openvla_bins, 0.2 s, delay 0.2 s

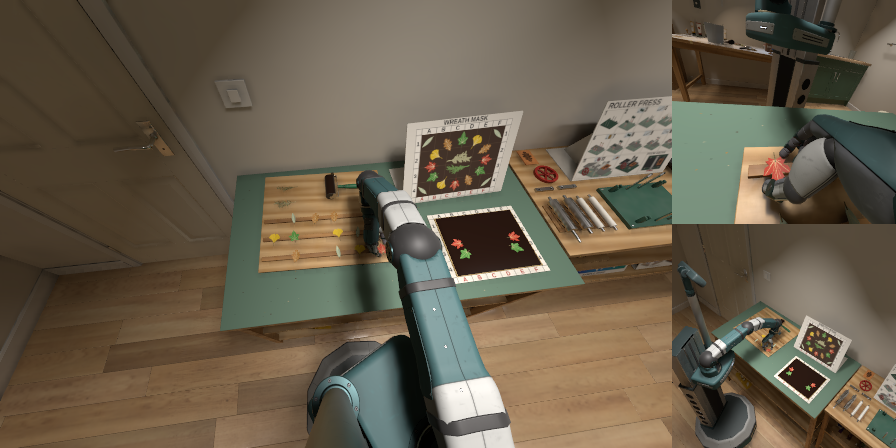R 159 84 835, 44 61 66, -42 79 -46, 24, tips 16 18 124, 15 72 125, 7 44 73. Base. Head 58 60. Camera 788, 0 -50 -87

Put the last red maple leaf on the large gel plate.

124 123 113 141 146 133 59 128 128 128 128 128 128 128 128 128 128 128 128 128 128
